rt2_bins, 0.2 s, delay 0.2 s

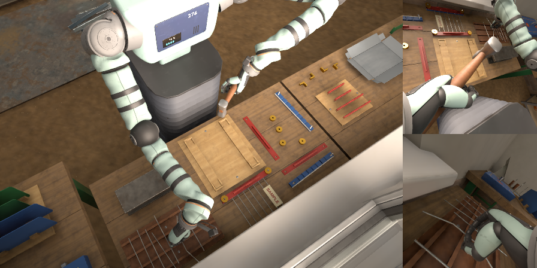R 620 -323 26, 17 0 -99, 0 -100 0, 0, tips 15 33 90, 16 43 91, 6 37 54. L 257 57 201, -62 -70 -35, -60 14 78, 0, tips 30 -55 85, 17 -36 54, 5 -34 54. Base. Camera 709 -296 1001, -37 22 -90, 52 85 0

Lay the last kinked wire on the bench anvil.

0 111 118 148 128 127 146 255 129 131 126 129 126 126 128 128 128 128 128 128 128 128 128 255 127 128 129 128 128 128 128 128 128 128 128 128
